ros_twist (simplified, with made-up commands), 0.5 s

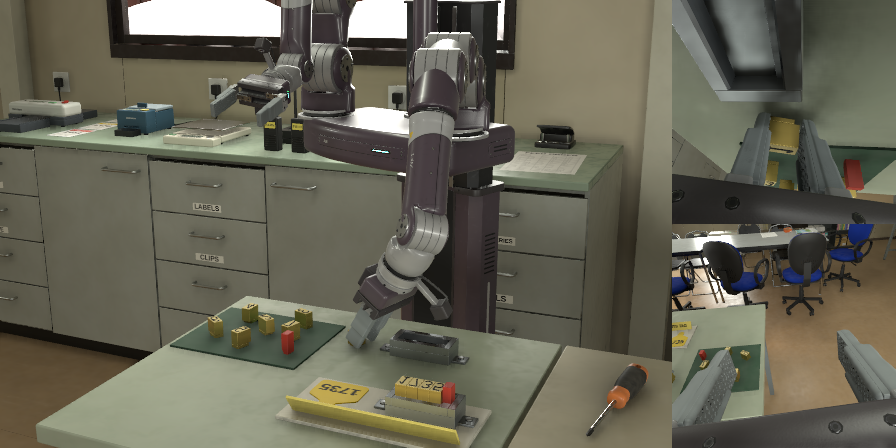R 390 -77 325, 91 30 -29, 35 -93 12, 94. L 481 352 18, 7 -50 -86, 99 12 1, 27. Base. Camera 1439 1326 578, -66 -71 -26, -73 68 -1

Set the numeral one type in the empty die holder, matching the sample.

right_twist: {linear: {x: 0.000, y: 0.000, z: 0.000}, angular: {x: 0.00, y: 0.00, z: 0.00}}
right_gripper: {position: 0.094}
left_twist: {linear: {x: 0.002, y: 0.000, z: 0.012}, angular: {x: 0.01, y: -0.01, z: -0.03}}
left_gripper: {position: 0.041}
cmd_vel: {linear: {x: 0.000, y: 0.000}, angular: {z: 0.000}}
